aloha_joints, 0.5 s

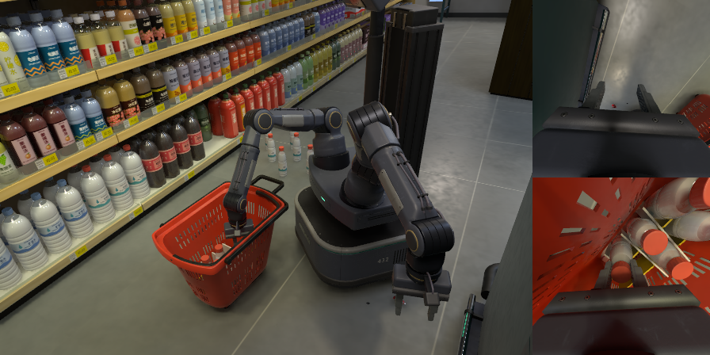R joints -22 82 0 69 -29 41 -39, 517 43 213, 0 0 -100, 100 -10 0, 31. L joints 36 29 -54 75 22 67 -27, 207 682 481, -1 0 -100, 86 -50 -1, 58. Torso joints 32. Base. Camera 617 1138 1198, -17 -84 -52, -97 25 -8
[0.628, 0.509, -0.943, 1.308, 0.386, 1.168, -0.477, 0.53, -0.377, 1.423, -0.003, 1.197, -0.502, 0.719, -0.685, 0.28, 0.032, 0.000, 0.000, 0.000]

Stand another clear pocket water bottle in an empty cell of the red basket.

[0.628, 0.509, -0.944, 1.308, 0.386, 1.168, -0.476, 0.53, -0.377, 1.424, -0.003, 1.194, -0.501, 0.721, -0.686, 0.38, 0.032, 0.000, 0.000, 0.001]
